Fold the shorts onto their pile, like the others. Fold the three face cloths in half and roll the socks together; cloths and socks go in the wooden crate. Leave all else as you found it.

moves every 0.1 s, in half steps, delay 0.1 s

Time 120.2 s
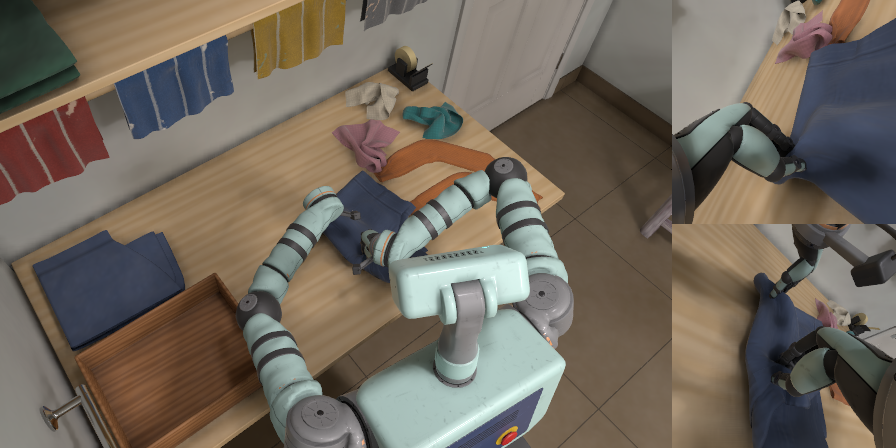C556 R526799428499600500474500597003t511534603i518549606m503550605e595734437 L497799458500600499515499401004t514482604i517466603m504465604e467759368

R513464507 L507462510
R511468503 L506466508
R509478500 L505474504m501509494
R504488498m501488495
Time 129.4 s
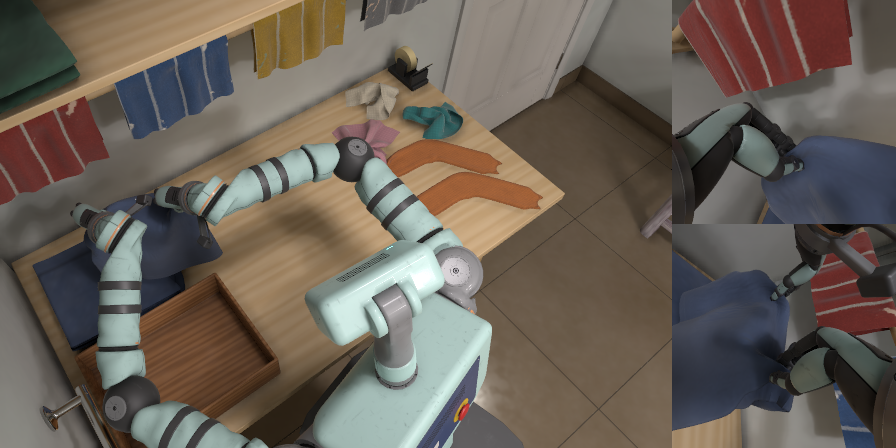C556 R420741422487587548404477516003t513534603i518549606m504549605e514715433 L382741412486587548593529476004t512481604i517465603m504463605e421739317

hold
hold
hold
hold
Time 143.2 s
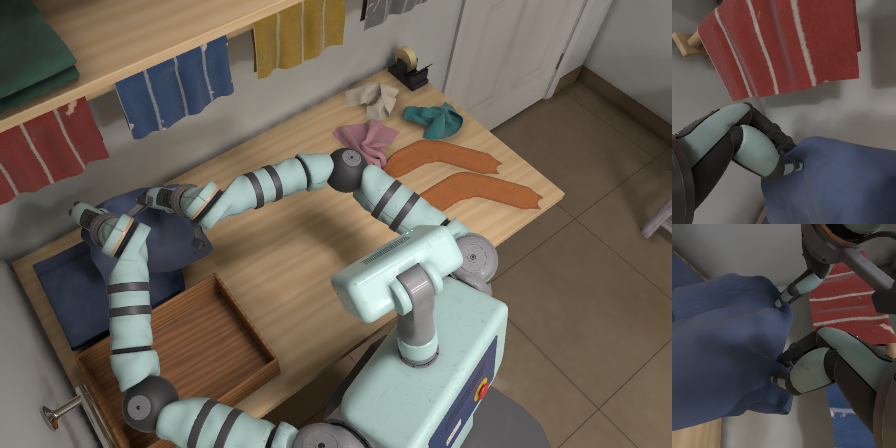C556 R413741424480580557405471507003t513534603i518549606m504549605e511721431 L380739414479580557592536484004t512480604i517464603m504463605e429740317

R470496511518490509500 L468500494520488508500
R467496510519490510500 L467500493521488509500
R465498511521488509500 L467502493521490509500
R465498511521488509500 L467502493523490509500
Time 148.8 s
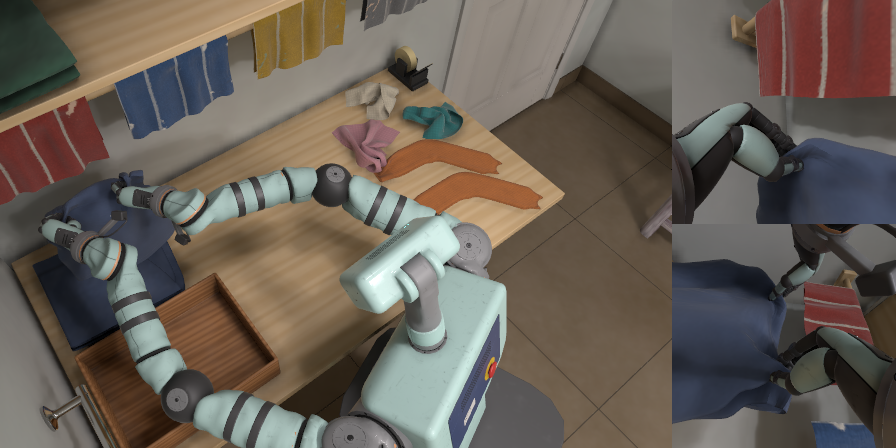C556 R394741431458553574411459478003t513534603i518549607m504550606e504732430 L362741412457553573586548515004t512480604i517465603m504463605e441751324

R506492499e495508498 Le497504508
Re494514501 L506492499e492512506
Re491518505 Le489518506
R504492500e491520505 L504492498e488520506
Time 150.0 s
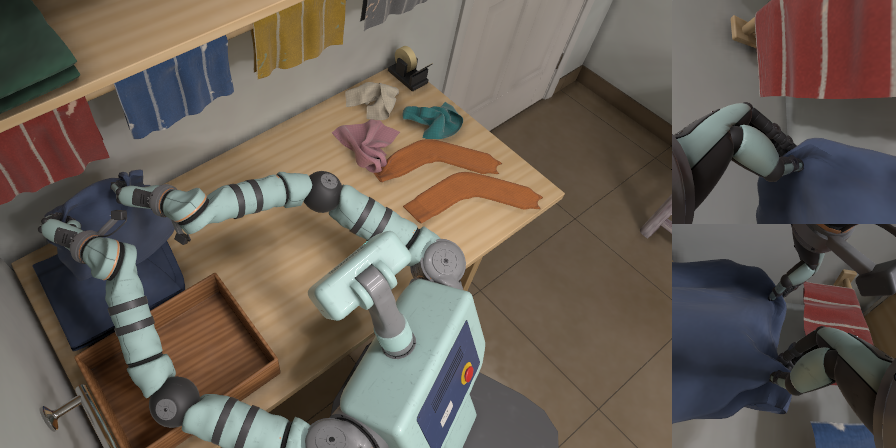C556 R394740431458553573411460478003t513534603i518549607m504550606e499745435 L362740412458553573586548515004t512480604i517465603m504463605e432765326

R504498500e488526499 L504498498e491522514
Re489522497 Le493518513
L506496499
R504500500 L504500500
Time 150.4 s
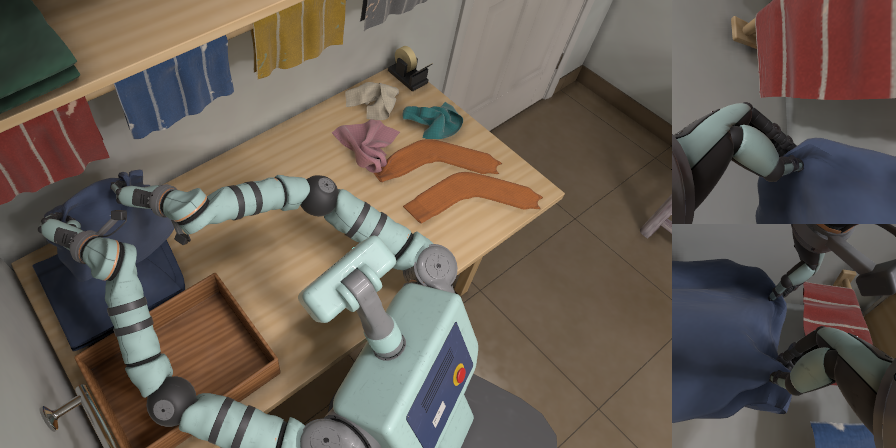C556 R394741431458553573411459478003t513534603i518549607m504550606e497749435 L362741412457553573586548515004t512480604i517465603m504463605e430769327

hold
R504502500
hold
hold
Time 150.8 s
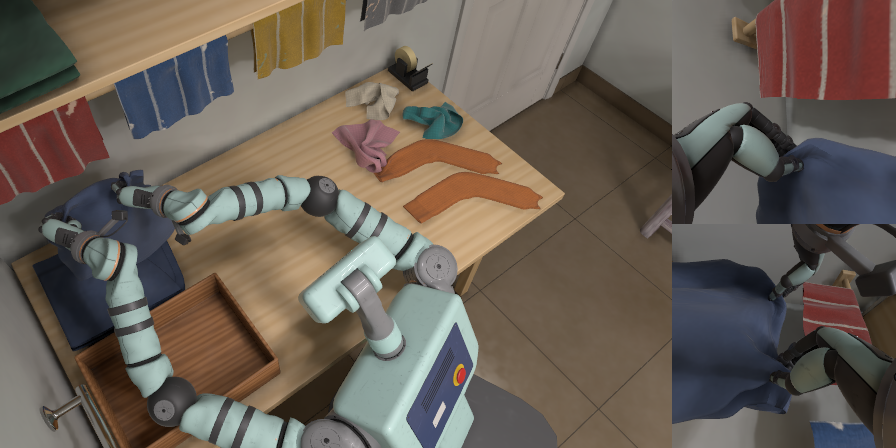C556 R395740431458553574411459478003t513534603i518549607m504550606e497749435 L362740412457553574586548515004t512480604i517465603m504463605e429770327

hold
hold
hold
hold
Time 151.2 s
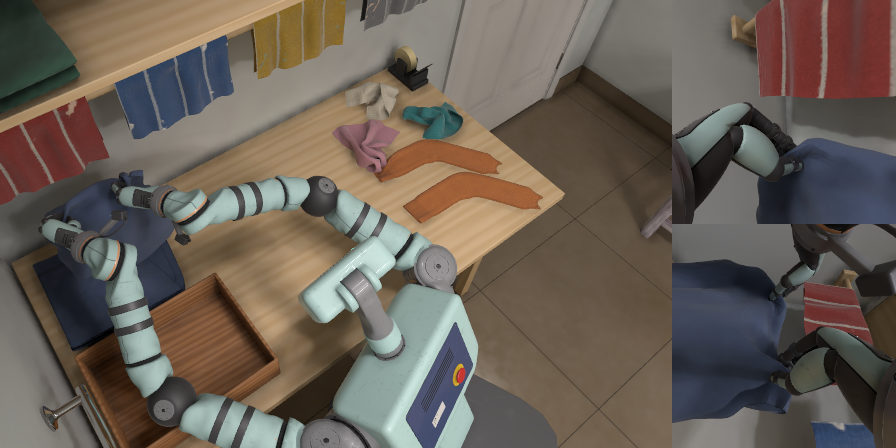C556 R394741431458553574411459478003t513534603i518549607m504550606e497750435 L362741412457553573586548515004t512480604i517465603m504463605e429770327

hold
hold
hold
hold
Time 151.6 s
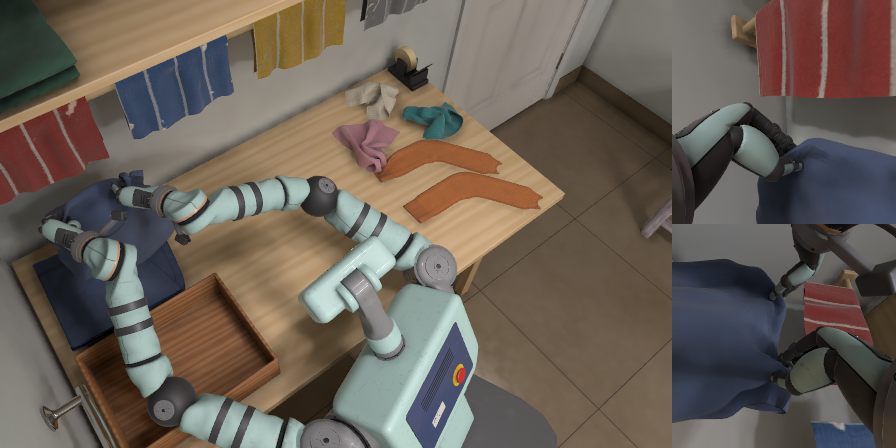C556 R394741431458553574411459478003t513534603i518549607m504550606e497750435 L362741412457553573586548515004t512480604i517465603m504463605e429770327

hold
hold
hold
hold
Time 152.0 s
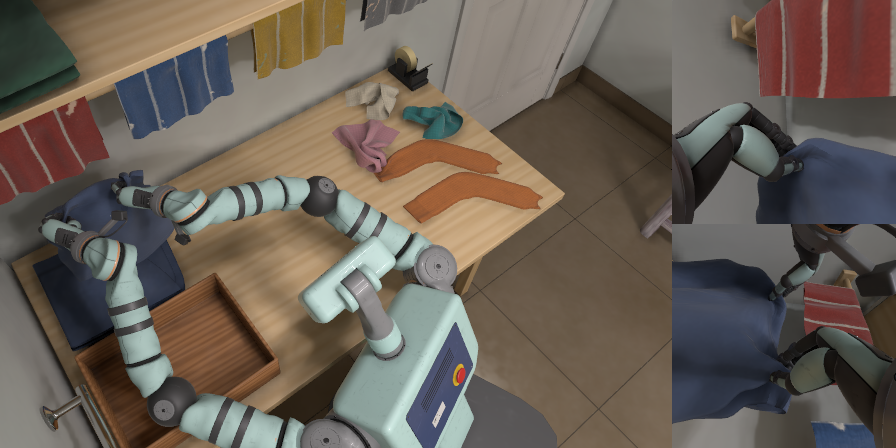C556 R394741431458553574411459478003t513534603i518549607m504550606e497750435 L362741412457553573586548515004t512480604i517465603m504463605e429770327

hold
hold
hold
hold
hold
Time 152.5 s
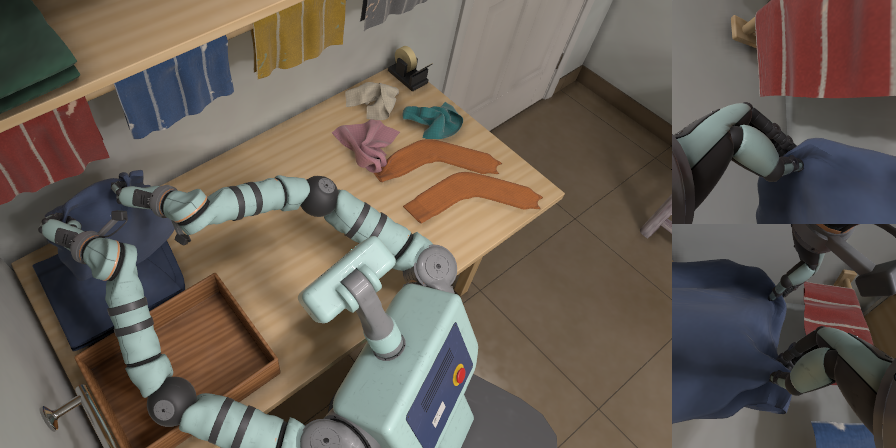C556 R394741431458553574411459478003t513534603i518549607m504550606e497750435 L362741412457553573586548515004t512480604i517465603m504463605e429770327

hold
hold
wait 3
Le499478489
Le501462479
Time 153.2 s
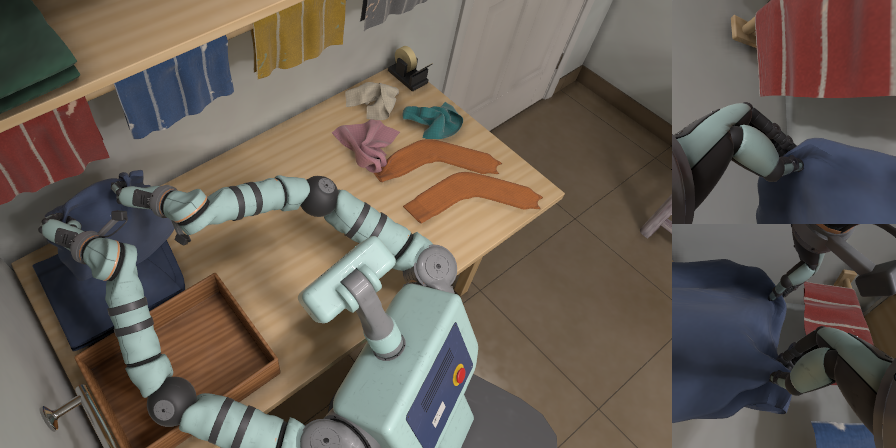C556 R394741431458553574411459478003t513534603i518549607m504550606e497750435 L362741412458553574586548515004t512480604i517465603m504463605e429770327

L505494497e504458482
Le508454485
Le510460488
Le512458494
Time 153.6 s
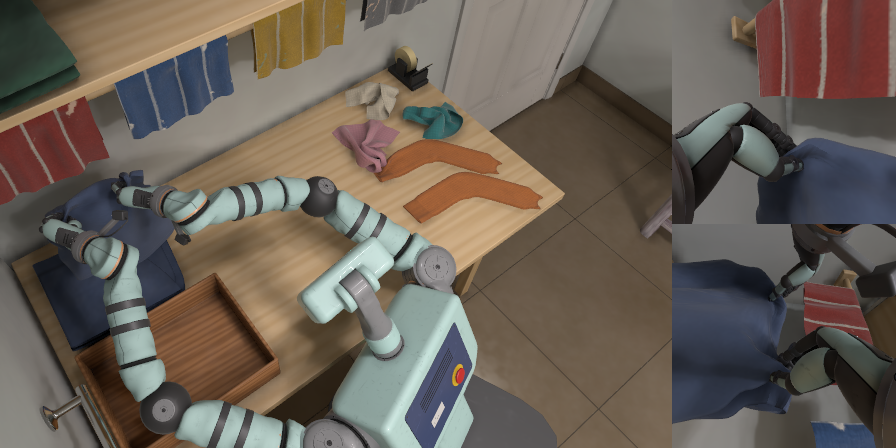C556 R395741431458553574411459478003t513534603i518549607m504550606e496750435 L362741412457552574586549515004t512480604i517465603m504463605e430760322

Le514454497
Re496504497 L504496498e517458502
Le519460506
L504496498e514474509
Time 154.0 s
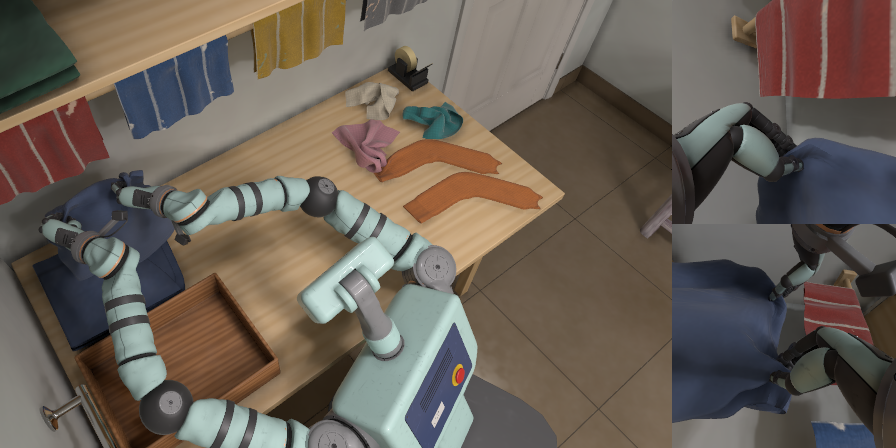C556 R394741431458553574411459478003t513534603i518549607m504550606e496750435 L362741412457552574586548515004t512480604i517465603m504463605e433750319

Le508490507
hold
hold
hold
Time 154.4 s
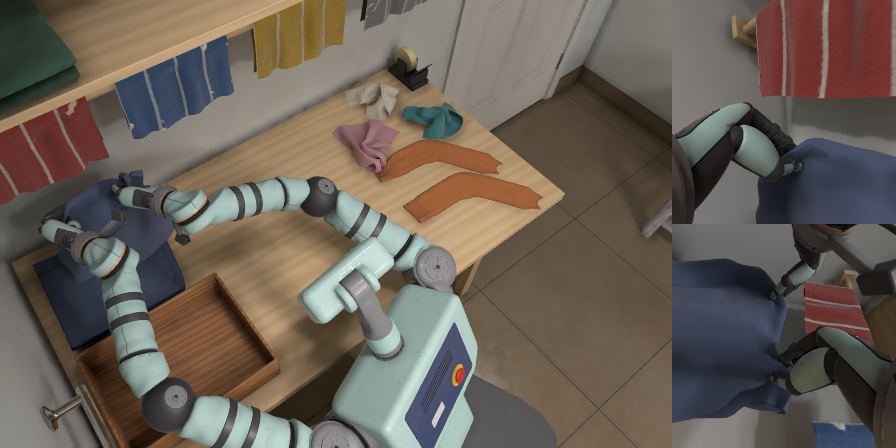C556 R394741431458553574411459478003t513534603i518549607m504550606e496750435 L362741412457553574586548515004t512480604i517465603m504463605e435745319

hold
hold
hold
hold
hold
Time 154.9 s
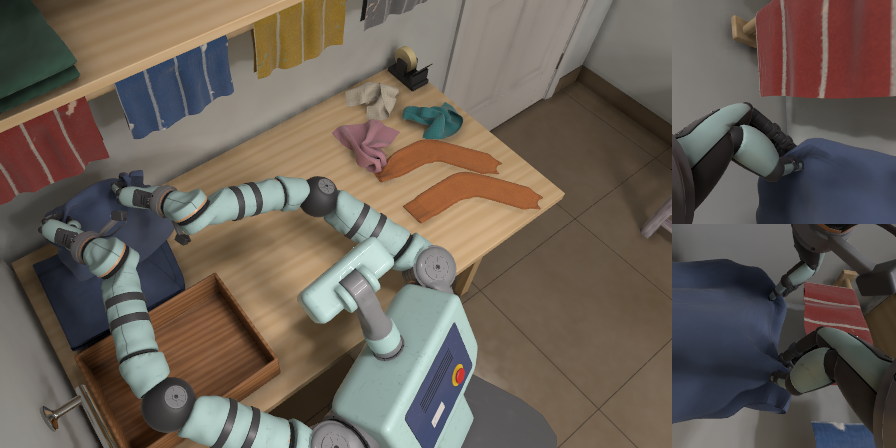C556 R394741431458553574411459478003t513534603i518549607m504550606e496750435 L362741412457553574586548515004t512480604i517465603m504463605e435745319

hold
hold
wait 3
R495498503504498503500 L495496498504498503500
R482498505507496505500 L484498499507496505500
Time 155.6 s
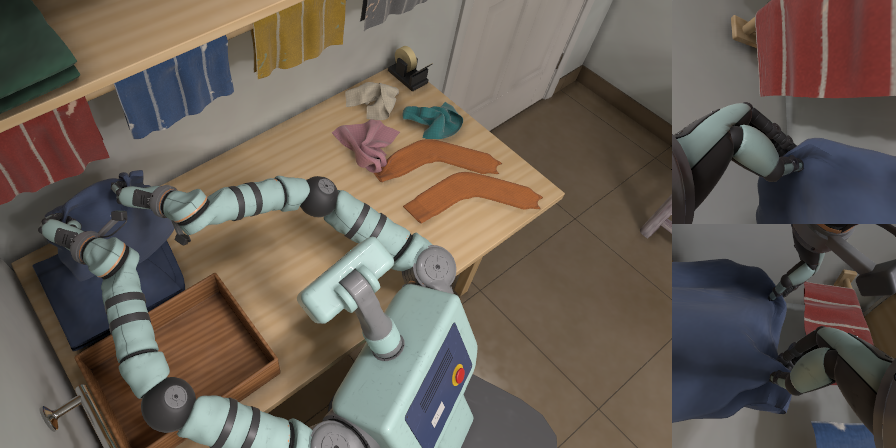C556 R394741431457553574411459478003t513534603i518549607m504550606e496750435 L361741412457552574586549516004t512480604i517465603m504463605e435745319

R472500508510494506500 L476500501510494506500
R466500509511492508500 L470500500511492508500
R463500508514492509500 L469500501514492509500
R464500510514492510500 L469500501514492509500
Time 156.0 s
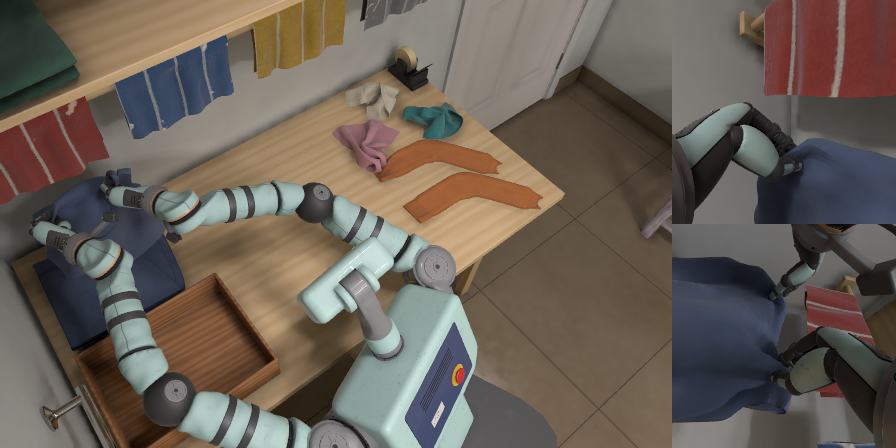C556 R386741433452545575414457471003t513534603i518549607m504550606e494752432 L355741412451545575583551523004t512480604i517464603m504463605e434748322

R464500510513490511500 L470500498514492509500
R466500509512492510500 L472500499514492509500
R474500507511494508500 L476498501511492508500
R482498505510494506500 L482500500508494507500
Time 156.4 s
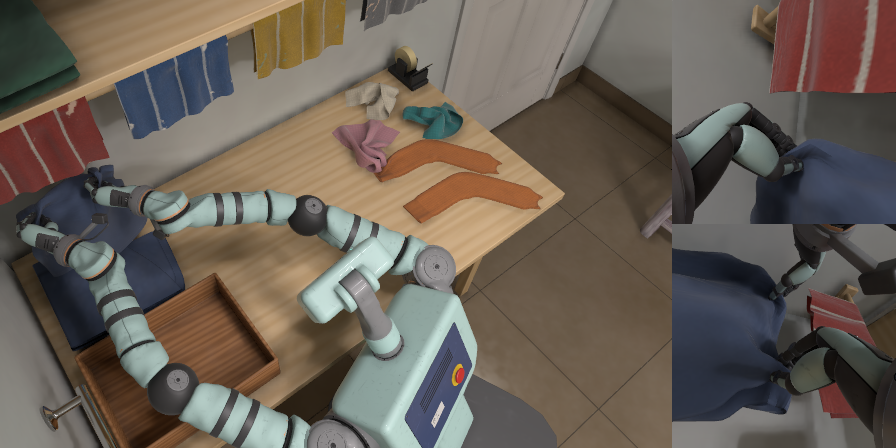C556 R377742435445534576419455462003t513534603i518549607m504550606e491755426 L346742413445534576578553533004t512480604i517464603m504463605e434754328

R493498504 L495498498
hold
hold
hold
